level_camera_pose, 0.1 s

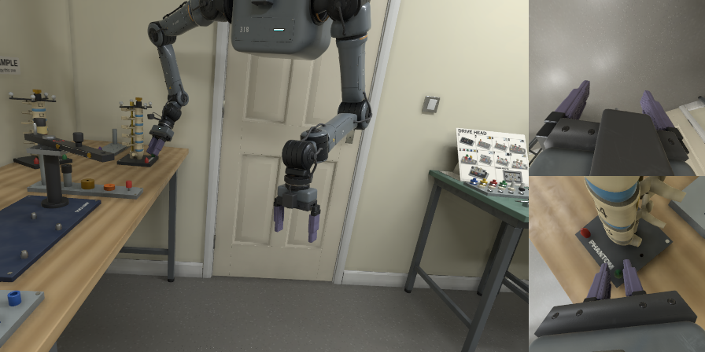R -469 355 1372, -25 83 -51, -90 0 44, 25. L 123 372 749, 9 99 -6, -79 11 60, 94. Base. Camera 1213, 3 29 96, 99 -11 0
R383589593475583449410500544025 L531593437509599494421511560094 B500500500

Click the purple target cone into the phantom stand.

R384584597476583449410501544025
